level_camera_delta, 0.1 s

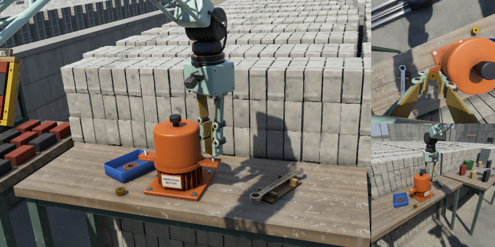R 43 465 1078, 0 100 0, -63 0 78, 27. Camera 1402, -2 34 94, 100 7 0

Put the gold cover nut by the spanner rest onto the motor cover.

R500502500500500500473
